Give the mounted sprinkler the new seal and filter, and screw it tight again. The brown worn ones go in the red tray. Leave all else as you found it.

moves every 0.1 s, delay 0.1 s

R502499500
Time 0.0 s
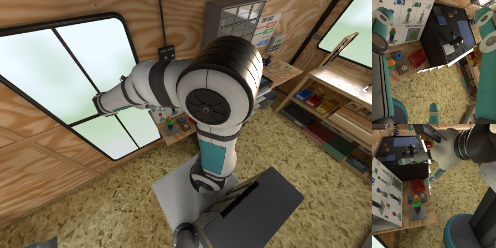C555 R459610375544549576585504448158t500410647i585472647m553573647r447573647l415472647e511529288

R501500500501501502500t500504500i496501500m498497500r502497500l504501500
R501502501502504504500t500507500i493502500m496494500r504494500l507502500
R501506502503508508500t500510500i491503500m494492500r506492500l509503500
R501510503505514514500t500510500i490503500m494491500r506491500l510503500
R502513505509520520500t500509500i490504500m494491500r506491500l510503500
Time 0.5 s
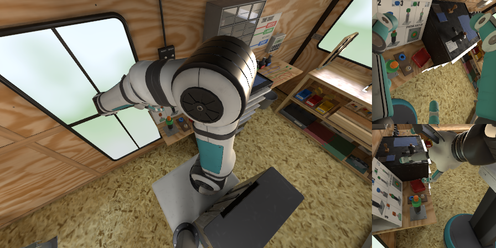C555 R458612375546550573579514441146t500419647i577475647m548566647r452566647l423475647e509529289

R503516506511526524500t500506500i490504500m494491500r506491500l510504500
R503517507513529526500t500505500i490504500m493491500r507491500l510504500
R503517507514531526500t500505500i490503500m493491500r507491500l510504500
R504517506514532525500t500507500i489503500m493491500r507491500l510503500
R504517506515532523500t500508500i489503500m493491500r507491500l511503500
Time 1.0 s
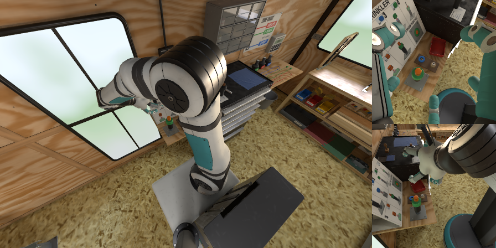C555 R460622378556559559524556421118t500429647i562480647m538552647r462552647l438480647e501532296

R504516506516533522500t500508500i489503500m493491500r507491500l511503500
R504516506516534521500t500508500i496501500m497496500r503496500l509503500
R505516506515534520500t500509500i496502500m497496500r503496500l504501500
R505516506516535520500t500509500i496502500m498497500r502497500l503501500
R505516506516537519500t500505500
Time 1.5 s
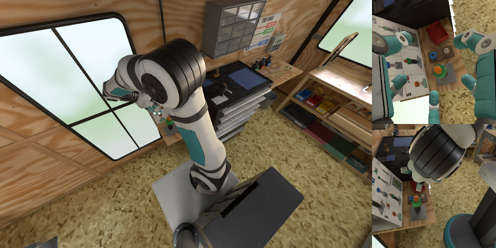C555 R461631381562568539452572450094t500442647i552483647m531543647r469543647l450483647e493536304

R504516506516537517500t500506499i488504498m493489498r508489498l513504498
R504517506516538516500t500501500i499500500m500499500r500499500l501501500
R504517506516538516500t500504499i497501499m498498499r502498499l503501499
R503517506516539515500t500501500i504498500m503505500r497505500l495498500
R503517506516540514500i503499500m502503500r498503500
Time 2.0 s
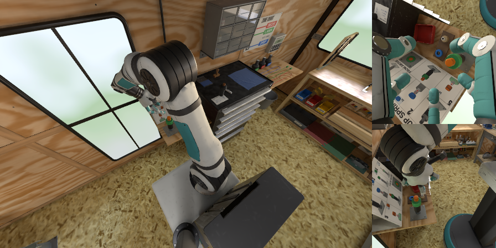C555 R463642384559579517419555521082t500448646i546485646m528538646r472538646l455485646e490539312

R503517506515541513500
R502517507515541513500
R501517507514542513500
R501517506514543512500
R501517506513543511500
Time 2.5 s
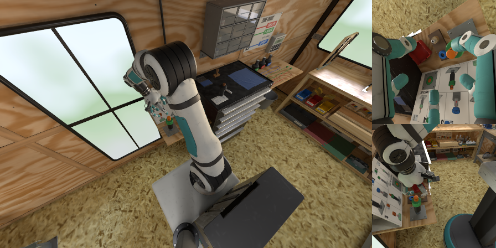C555 R462652387544590499456523587086t500449646i548484646m530541646r470541646l452484646e490543320

R501517507512544511500
R501517507512544511500
R501517506512545511500
R502517506511545511500
R503516506510545511500
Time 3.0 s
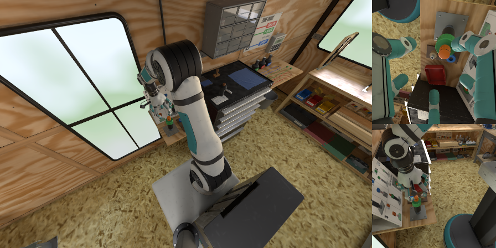C555 R461662390520598493537499593086t500449646i548484646m530541646r470541646l452484646e494543324

R503514505509541510500
R503511503507534509500
R503508502505525507500
R502505501503515504500
R502502500502508502500
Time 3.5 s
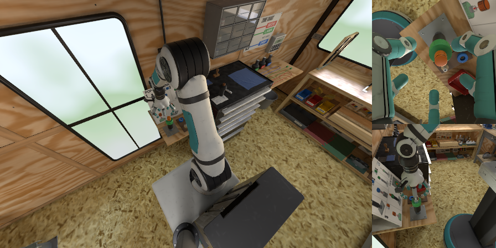C555 R461669393502600499585499552086t500449646i548484646m530541646r470541646l452484646e498542324

hold
R501499499
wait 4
R502499499
hold
R502499499
hold
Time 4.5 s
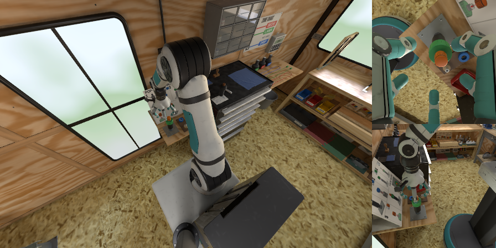C555 R462670393500600500587500548086t500449646i548484646m530541646r470541646l452484646e499542324

hold
R502500500500506500500t500502500i498500500m499499500r501498500l501501500
R503502501500513500500t500505500i495502500m497496500r503496500l505502500
R504505502500523501500t500509500i492503500m495493500r505493500l508503500
R505507502500532501500t500511500i490503500m493491500r506491500l510504500
R506508502500538500500t500511500i489503500m493490500r507490500l511504500
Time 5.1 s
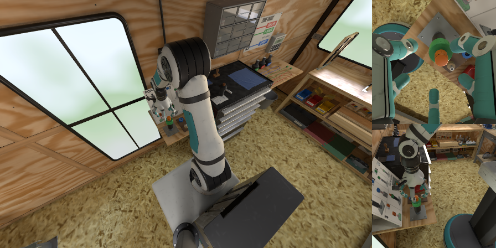C555 R463671393500600500595500530078t500453647i545486646m528538647r473538647l455485646e499542325

R507509503500541500500t500503499i496501499m498497499r502497499l504501499
R507509503500543500500t500512496i484505495m490487495r510486495l516505495
R507509503500543500500t500502500i499501500m499499500r501499500l501500500
R506509503500540500500t500502501i498501501m499498501r501499501l502500501
R505508502500535500500t500502500i495502499m497496499r503496499l504501500
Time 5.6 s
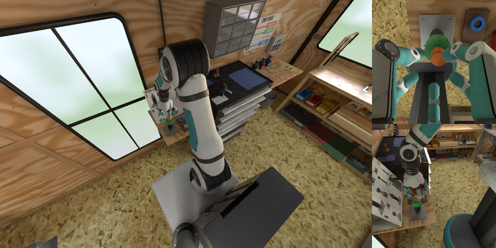C555 R466676395500600499589500454047t500467644i530490644m518525644r482525644l470490644e499544328

R504505501501526499500t500514494i480506491m488483491r512483491l520507491
R503503500501517499500t500499501i501500501m500501501r500501501l499500501
R502501500500509500500t500496502m504506503r496506503
hold
Ri506498502
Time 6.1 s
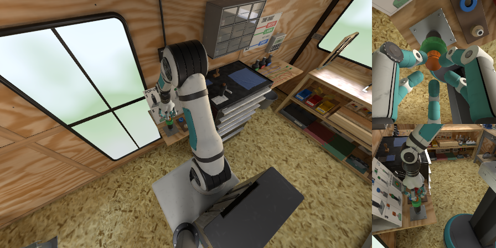C555 R467679396500600500561500421042t500469645i527492645m516523645r484523645l473491644e499545330

hold
R501500499t500501500i499500500m500499500r500499500l501500500
R501505499t500504500i495501500m498496500r502496500l504501500
R500510499
R500513500t500504500m498497500r503497500l504501500
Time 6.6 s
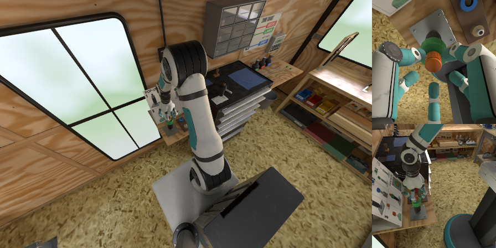C555 R467681396500600500561500421047t500468646i530490647m519526646r481525646l470490646e498546331

R501513500t500504500i495502500m497497500r503497500l504502500
R501510499t500504500m497497500r503497500l504502500
R501506499t500504500i495502500m497497500r502496500l504502500
R501503499t500504500i495502500m497496500r502496500l504501500
Rt500504500i495501500m498496500r503496500l505501500
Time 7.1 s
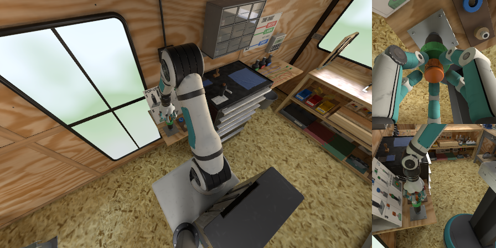C555 R467687396500600500561500421036t500474646i524492647m515521646r485521646l475492646e497549334

Rt500504500i495501500m498496500r503496500l505501500
Rt500504500i495501500m497496500r503496500l505501500
Rt500504500i495502500m497496500r503496500l505502500
Rt500504500i500500499m497496500r503496500l505502500
Rt500499500i500500499m498498500r500500499l501500500
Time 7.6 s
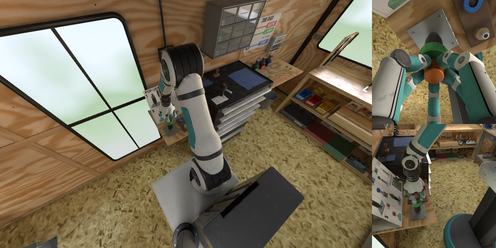C555 R467687396500600500561500421025t500479647i519494648m512516647r488517647l481494647e497549334

Rt500505497i490503495m495494496r505493495l508503495
R501500500500499500500t500509495i483505492m491489492r509488492l514505492
R501499500500492500500t500511495i482506491m491488491r510487492l515505491
R501499499500483500500i484505492
R501499499500472501500
R501499499500463501500t500510495i482503491m493486492r511487491l515508491
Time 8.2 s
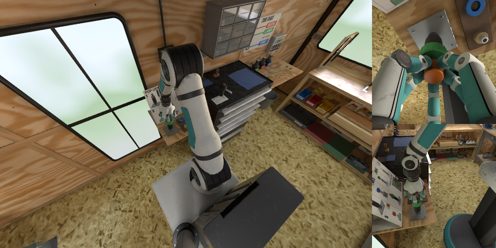C555 R467687396500600500567500426022t500481646i518495647m510515646r488515646l482493646e497549334

R501499499500456500500t500511493i480501489m494484490r514487489l516511489
R501498499500450500500t500513493i478501488m494482489r516486488l518512488
R501498499500448500500i478502487l519512487
R501498499500448500500t500513493m490483489r513484488l519509488
R501498499500448500500r512483488
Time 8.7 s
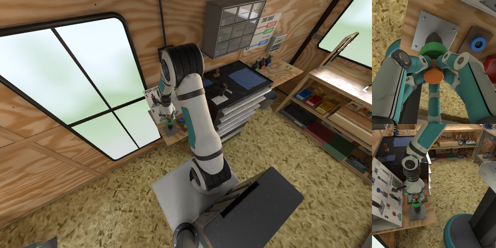C555 R467687396500600500600500496021t500481646i518494647m511515646r489516646l482494646e497549334

R501499499500448500500
R501499499500448500500
R501498499499448500500
R501498499499448500500
R501499499500447500500
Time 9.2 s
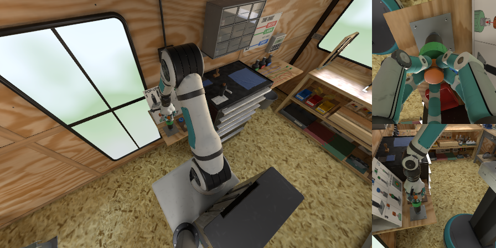C555 R467687396500600500549500587021t500481646i518494647m512514646r490516646l482495646e497549334

R501498499500447500500i478505487m488484488r511482488l519507488
R501498499500448500500
R501499499500448500500
R502498499500448500500
R502498499499448500500
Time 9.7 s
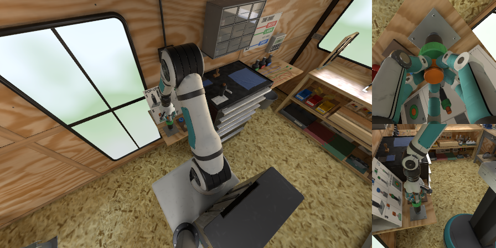C555 R467687396500600500453500589021t500481646i518494647m511515646r489515646l482494646e497549334

R501499499499448500500
R501498499500448500500
R502498499500448500500
R502499500500448500500
R502498500500448500500
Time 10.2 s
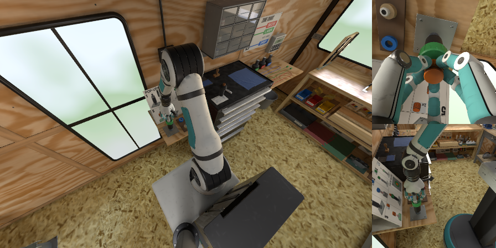C555 R467687396500600500400500509021t500481646i518495647m511515646r489515646l482494646e497549334

R501498499500448500500
R501499500500448501500
R502498500500448501500
R502498500500448500500
R501499500500448500500
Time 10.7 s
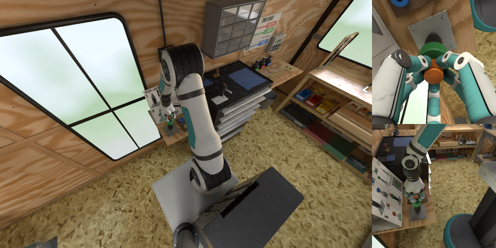C555 R467687396500600500430499428021t500481646i518495647m511515646r489515646l482494646e497549334

R501498500500449500500
R501498500500456501500
R501498500500466501500
R501498500501481500500
R501499500501493500500i477503487m490483489r511483489l519509488
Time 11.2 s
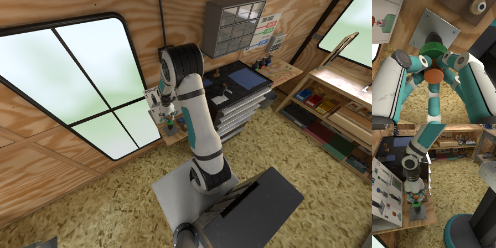C555 R467687396500600499519499402021t500481646i518495647m511515646r489515646l482494646e497549334

hold
hold
R501498500500501500500t500510495i483503491m492487492r508487492l515506492
R501498500500502500500t500503498i494501497m497496497r503495497l505502497
Rt500499500i501500500m500501500r499500500l500499500
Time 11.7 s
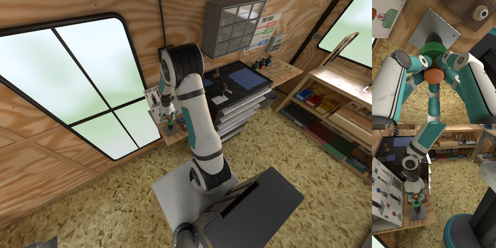C555 R467687396500600500525500403022t500481646i518494647m511514646r489515646l482494646e497549334

Rl499500500
Rt500499500r499500500l499500500
R501499499500502500500i500500499m500500499r500500499
R501499499500512500500t500497499i502499499m502502499r499502499l498499499
R501499499500525500500t500494500i508497499m504505499r496505499l494497499
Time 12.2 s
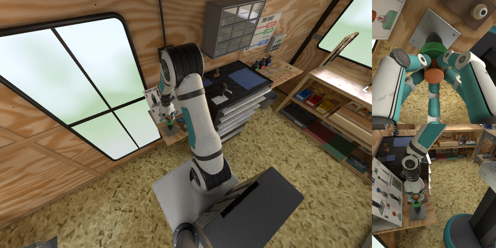C555 R467686396500600500520500402026t500479646i520494647m512517646r488517647l480494647e497549334

R501499499500537500500t500494500m504506500r496505500l494498500
R501500499500545500500t500496501i505498501
R501500500500549500500i501500501m501502501
R501499500500549500500
R501499499500549500500
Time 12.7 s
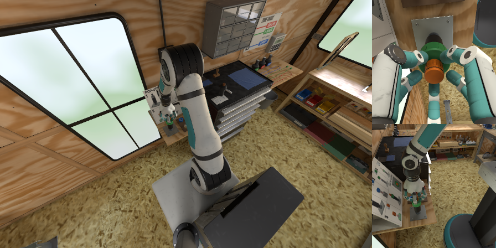C555 R467687396500600500445500417039t500473646i526491647m516522646r484522646l474492646e497549334

R501499499500550500500
R501499499500550500500
R501499500500549500500
R501499500500549500500
R501500499500550500500
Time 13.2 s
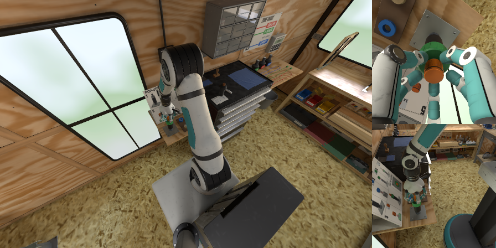C555 R467686396500600500400500496039t500473646i526492647m516522646r484522646l474492646e497549334

R501500499500550500500
R501499499500549500500
R501499500500549500500
R501499500500550500500
R502499500500550500500
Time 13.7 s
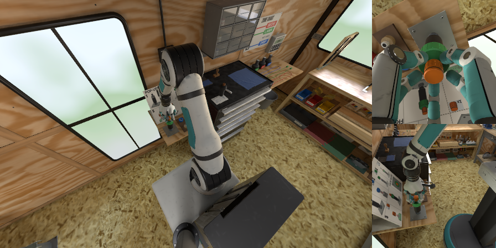C555 R467687396500600500438500579039t500473646i526492647m516522646r484522646l474492646e497549334

R502499499500548500500
R501499499500542500500
R501499499500534500500
R501499500500519500500
hold
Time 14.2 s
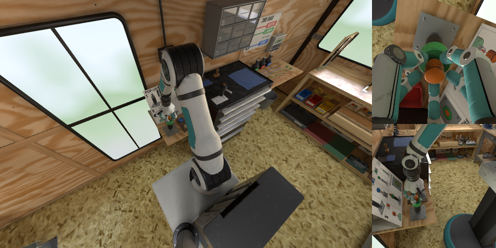C555 R467686396500600500511500599039t500473646i526492647m516522646r484522646l474492646e497549334

hold
R501499499500500500500
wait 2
Rt500502500i497501499m499499500r500499500l501500500
Rt500505500i494502499m497496500r502497500l504501500
hold
Rt500505500i495501500m497496500r503497500l505501500
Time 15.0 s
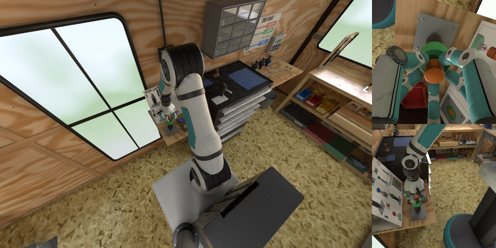C555 R467686396500600500513500599035t500475647i522493646m515520647r485521646l476492647e497549334

Rt500505500i496501500m497496500r503497500l505501500
Rt500505500i498500500m497496500r503497500l505502500
Rt500505500i501500500m497496500r502496500l505502500
Rt500499500m499500500r502496500l505502500
Rm500500499r502496500l500500499
Rt500505498i494502498m496494497r502496498l506502497
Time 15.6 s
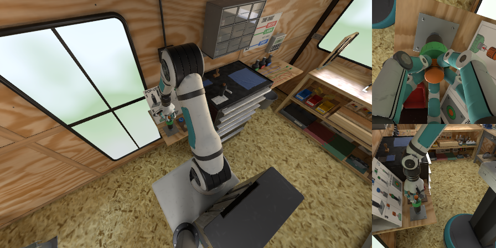C555 R467686396500600500513500599025t500480647i521493647m512517648r488517647l481494648e497549334

Rt500512495i487504494m491488493r507490494l513504493
Rt500514494i484505492m489485491r508488491l516506491
R501500499500498500500r508488492
R501499500500486500500
R501499500500472500500t500511494
R501499500500461501500
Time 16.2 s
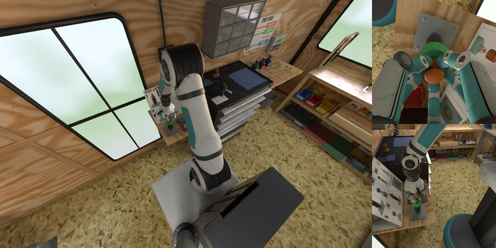C555 R467686396500600500504500600022t500482647i519494646m511516647r489515646l483494646e497549334

R501499500500454501500t500512494i485505492m490485491r509488492l516507491
R501499500501452500500t500514493i484506491m489483489r510486491l518507490
R501499499501451500500t500515492i482506489m487482487r511484489l519508488
R501499499500451500500t500516491i481507488m487481486r511483488l520509487
R501499500500451500500
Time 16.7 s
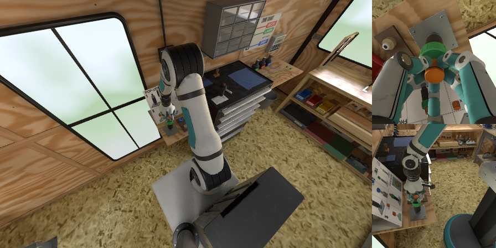C555 R467686396500600500427500569021t500482647i518494646m511516647r489515646l483494646e497549334

R501499500500450500500
R501499499500450500500
R501499499500451500500
R501499499500451500500
R501499499500451500500
